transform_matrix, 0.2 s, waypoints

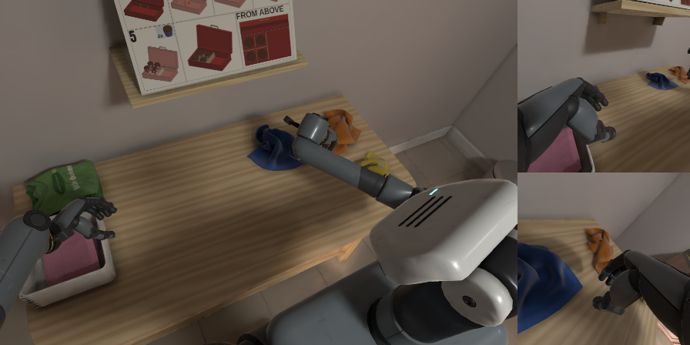R 588 -362 878, -1 0 -100, 30 -95 -1, 33, tips 16 22 124, 26 71 125, 6 72 125, -15 72 121. L 532 302 990, -12 -61 -79, -98 21 -1, 44, tips 16 -17 124, 26 -77 125, 6 -77 125, -15 -77 121. Base. Camera 66 227 1757, 48 -34 -81, -46 -88 10
right matrix: 0.953 0.304 -0.008 0.588 0.304 -0.953 0.003 -0.362 -0.007 -0.005 -1.000 0.878; gripper: 0.033; thumb: 0.016 0.022 0.124; index: 0.026 0.071 0.125; middle: 0.006 0.072 0.125; ring: -0.015 0.072 0.121
left matrix: -0.171 -0.978 -0.121 0.532 -0.768 0.210 -0.606 0.302 0.618 -0.011 -0.786 0.990; gripper: 0.044; thumb: 0.016 -0.017 0.124; index: 0.026 -0.077 0.125; middle: 0.006 -0.077 0.125; ring: -0.015 -0.077 0.121
base: 0.000 0.000 0.000

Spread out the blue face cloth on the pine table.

right matrix: 0.977 0.211 0.000 0.601 0.211 -0.977 0.009 -0.364 0.002 -0.009 -1.000 0.866; index: 0.026 0.072 0.125; middle: 0.006 0.071 0.124
left matrix: -0.181 -0.972 -0.150 0.527 -0.717 0.235 -0.656 0.287 0.673 -0.011 -0.740 0.989; gripper: 0.045; thumb: 0.016 -0.016 0.124; middle: 0.006 -0.078 0.125
